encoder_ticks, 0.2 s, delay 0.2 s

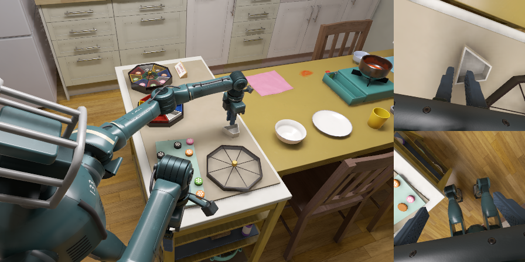R joints 125 11 -87 92 -55 98 -97, 352 21 254, 0 0 -100, 0 -100 0, 110. L joints 91 66 -80 41 82 -98 9, 452 651 68, -1 0 -100, 56 -83 0, 20. Torso joints 257. Base. Camera 438 -337 937, -10 71 -70, 98 18 5
3471,2178,1054,3090,1421,3160,950,110,3088,2801,1136,2515,2980,933,2146,20,257,0,0,2048

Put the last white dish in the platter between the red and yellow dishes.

3471,2178,1054,3089,1421,3160,949,110,3088,2798,1136,2511,2978,936,2144,20,257,0,0,2048
